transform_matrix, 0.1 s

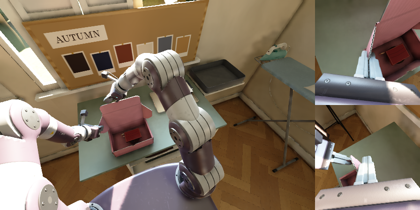R 543 43 1106, 26 65 -71, 93 -37 0, 0. L 474 127 983, 51 -36 -78, -57 -82 0, 6. Base. Head -22 51. Camera 14 -27 1644, 58 -23 -78, -37 -93 0
right matrix: 0.267 0.929 0.256 0.543 0.663 -0.370 0.651 0.043 0.699 -0.003 -0.715 1.106; gripper: 0.000
left matrix: 0.640 -0.575 0.510 0.474 -0.450 -0.818 -0.357 0.127 0.623 -0.001 -0.783 0.983; gripper: 0.006
base: 0.000 0.000 0.000
head: -0.381 0.892

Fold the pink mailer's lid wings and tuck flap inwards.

right matrix: 0.259 0.932 0.254 0.522 0.667 -0.363 0.650 0.053 0.698 0.001 -0.716 1.102; gripper: 0.001
left matrix: 0.641 -0.573 0.511 0.474 -0.449 -0.819 -0.356 0.127 0.623 -0.001 -0.783 0.983; gripper: 0.005
